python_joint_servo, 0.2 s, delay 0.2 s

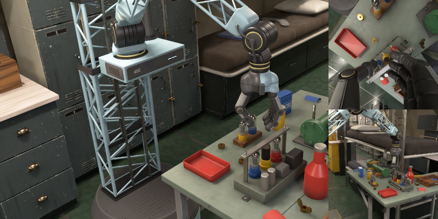R joints 22 44 28 85 -23 56 -33, 816 -49 197, 0 0 -100, 71 71 0, 31, tips 0 -28 176, 30 26 178, 0 26 178, -30 25 178. Torso joints 574. Camera 1500 -961 826, -70 55 -45, 65 76 -9
arm.servo_j([0.380, 0.769, 0.487, 1.489, -0.399, 0.981, -0.573])
arm.gripper.move(0.031)
arm.move_thumb(0.000, -0.028, 0.176)
arm.move_index(0.030, 0.026, 0.178)
arm.move_middle(0.000, 0.026, 0.178)
arm.move_ring(-0.030, 0.025, 0.178)
torso.move(0.574)

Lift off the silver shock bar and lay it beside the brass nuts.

arm.servo_j([0.272, 0.799, 0.338, 1.390, -0.284, 0.998, -0.085])
arm.move_ring(-0.030, 0.026, 0.178)
